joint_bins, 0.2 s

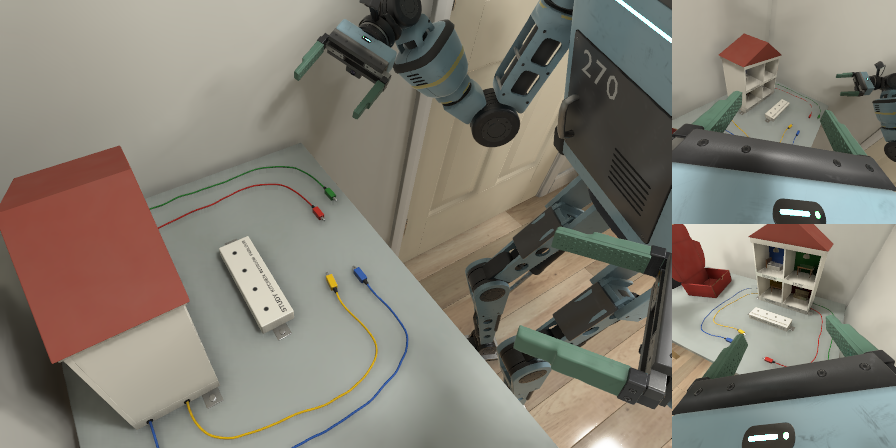R joints 28 -2 14 129 52 -86 126, 487 -182 219, 69 66 -31, 73 -63 28, 110. L joints 7 37 39 143 -89 64 -19, 379 299 333, 74 -65 -19, -66 -75 -2, 110. Torso joints 464. Base. Camera 599 469 651, -13 -64 -76, -98 17 2

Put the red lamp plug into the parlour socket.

135 128 121 112 128 122 118 255 128 128 128 128 128 128 128 255 128 128 128 128
